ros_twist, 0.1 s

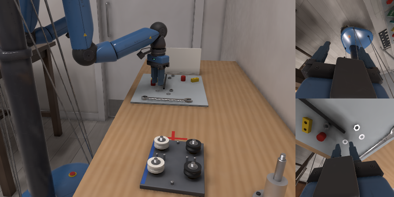R 405 -266 55, 0 0 -100, 11 -99 0, 29. L 276 250 87, 0 0 -100, 0 -100 0, 94. Base. Camera -268 -1132 427, 54 75 -38, 81 -58 0

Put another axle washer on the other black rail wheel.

right_twist: {linear: {x: 0.002, y: 0.000, z: -0.052}, angular: {x: 0.00, y: 0.00, z: 0.00}}
right_gripper: {position: 0.029}
left_twist: {linear: {x: 0.000, y: 0.000, z: 0.000}, angular: {x: 0.00, y: 0.00, z: 0.00}}
left_gripper: {position: 0.094}
cmd_vel: {linear: {x: 0.000, y: 0.000}, angular: {z: 0.00}}
